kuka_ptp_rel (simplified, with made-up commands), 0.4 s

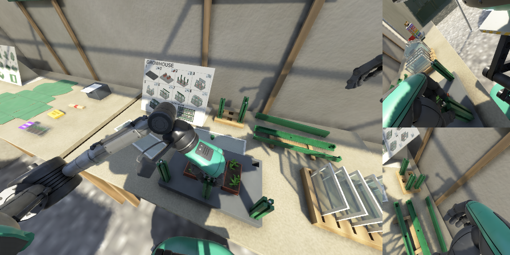R joints 114 80 -84 88 99 -76 -11, 522 -438 311, 0 -1 -100, 94 34 0, 64, tips 15 7 124, 21 86 126, 4 86 125, -13 86 122, -27 89 109. L joints 51 36 -51 129 84 -82 -28, 297 -14 134, -2 -6 -100, 26 96 -6, 7, tips 15 -32 123, 15 -63 125, 6 -45 62, -10 -43 56, -22 -42 51. Torso joints 237. Base. Head 7 37. Camera 143 11 492, 71 9 -70, 12 -99 -1

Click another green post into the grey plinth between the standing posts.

R: PTP_REL {A1 -0.04, A2 0.16, A3 -0.02, A4 0.23, A5 -0.01, A6 0.07, A7 0.06}
L: PTP_REL {A1 0.81, A2 -0.30, A3 0.53, A4 0.24, A5 0.76, A6 -0.66, A7 0.83}
L: GRIP(0.0)
SET_base({forward 0.0, left -0.2, turn_left -0.04})
